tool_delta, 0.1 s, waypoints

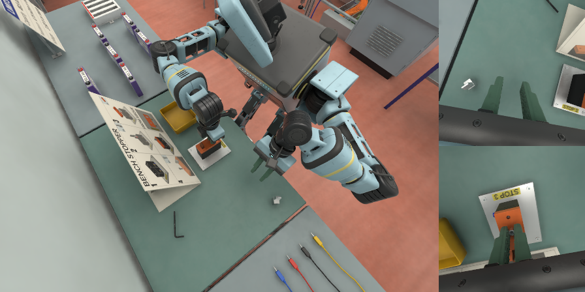R -41 712 359, 0 100 -1, 58 -1 -82, 9. L 119 638 197, -34 89 -30, -67 -1 74, 28. Base. Camera 810, -1 91 42, 100 1 0

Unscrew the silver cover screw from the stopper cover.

R499500500500500417491 L500500500 B500500501
